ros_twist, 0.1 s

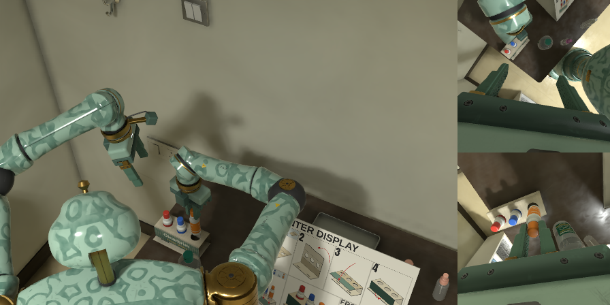R 509 -172 169, 0 1 -100, -71 -70 -1, 18. L 452 -59 442, -4 -26 -97, -99 15 0, 84. Base. Camera -659 -202 1650, 68 -5 -73, -11 -99 -4

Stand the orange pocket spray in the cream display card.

right_twist: {linear: {x: 0.001, y: 0.000, z: -0.010}, angular: {x: 0.00, y: 0.00, z: 0.00}}
right_gripper: {position: 0.009}
left_twist: {linear: {x: 0.000, y: 0.000, z: 0.000}, angular: {x: 0.00, y: 0.00, z: 0.00}}
left_gripper: {position: 0.084}
cmd_vel: {linear: {x: 0.000, y: 0.000}, angular: {z: 0.00}}
